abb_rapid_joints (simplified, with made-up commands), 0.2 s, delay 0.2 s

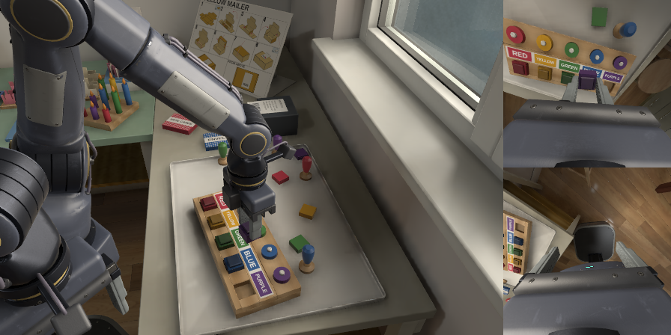R joints -58 35 -19 92 -5 68 43, 373 56 251, 0 0 -100, 0 -100 0, 110. L joints -26 32 -74 115 22 43 14, 338 408 119, 0 0 -100, 94 -34 0, 32. Torso joints 484. Base. Camera 680 20 688, -50 59 -63, 77 64 -2
T_ROB_R: MoveAbsJ [-58.3,34.7,-19.2,92.3,-4.5,68.1,43.2], v10, fine, tool0;
T_ROB_R: g_MoveTo 110.0;
T_ROB_L: MoveAbsJ [-25.6,31.7,-73.6,114.7,22.5,42.9,13.6], v10, fine, tool0;
T_ROB_L: g_MoveTo 32.0;
Set_torso [483.6];
Set_base [0.0,0.0,0.0];

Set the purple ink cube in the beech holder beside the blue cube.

T_ROB_L: MoveAbsJ [-28.7,37.8,-64.3,115.3,25.9,38.4,15.4], v200, fine, tool0;
T_ROB_L: g_MoveTo 25.9;
Set_base [0.1,0.0,0.0];
